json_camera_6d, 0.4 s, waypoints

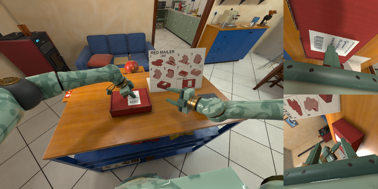R 146 2 515, -63 -27 73, 6 92 39, 55. L -51 10 600, 42 53 74, -17 -75 64, 0. Base. Head -9 47. Camera 534, 0 -68 -73
{"right": {"position": [0.146, 0.002, 0.515], "rotation": [0.777, -0.293, 0.557, 0.064, 0.917, 0.393], "gripper": 0.055}, "left": {"position": [-0.051, 0.010, 0.600], "rotation": [-0.890, 0.396, 0.224, -0.175, -0.751, 0.636], "gripper": 0.000}, "base": [0.000, 0.000, 0.000], "head": [-0.151, 0.817]}

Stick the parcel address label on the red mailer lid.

{"right": {"position": [0.147, 0.001, 0.515], "rotation": [0.778, -0.293, 0.555, 0.063, 0.916, 0.395], "gripper": 0.055}, "left": {"position": [-0.048, 0.017, 0.583], "rotation": [-0.892, 0.395, 0.220, -0.174, -0.749, 0.640], "gripper": 0.000}, "base": [0.000, 0.000, 0.000], "head": [-0.151, 0.817]}
